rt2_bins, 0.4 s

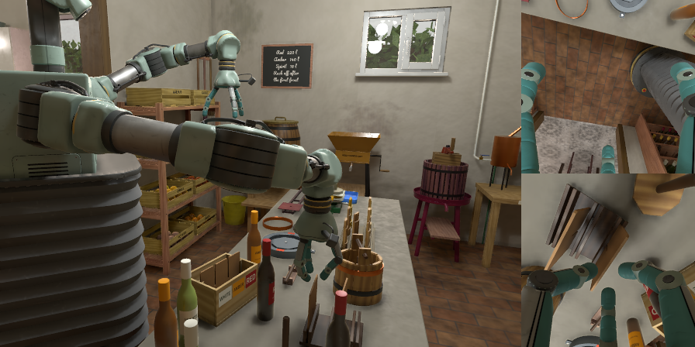R 537 -324 148, 0 0 -100, -74 67 0, 28, tips 0 -22 146, 19 11 146, -19 11 146. L 540 285 474, 0 0 -100, 0 -100 0, 142, tips 0 82 147, 71 -41 147, -71 -41 147. Base. Camera 124 -932 536, 40 89 -22, 91 -41 2

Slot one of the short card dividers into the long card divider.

0 128 128 104 128 128 128 234 128 130 130 128 128 130 129 127 130 128 128 128 128 128 128 0 128 128 128 128 128 128 128 128 128 128 128 128
